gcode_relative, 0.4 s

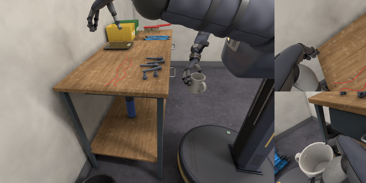R 197 -153 484, -41 62 -67, 84 54 0, 76, tips 16 6 125, 21 101 126, 4 91 125, -13 90 121, -27 91 109. L 626 -21 813, 0 0 -100, -100 0 0, 96, tips 15 12 123, 21 -106 124, 4 -106 125, -13 -107 122, -28 -104 102. Camera 345 621 934, 21 -80 -56, -98 -20 -8

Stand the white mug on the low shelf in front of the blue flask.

T1 G91 G1 X0.1 Y-0.2 Z-31.9 A0.0 B0.0 C0.0 S60.7
T1 M100 (thumb) 0.1 -1.1 0.5
T1 M100 (index) 0.0 1.1 -0.2
T2 G91 G1 X0.1 Y-0.3 Z-32.7
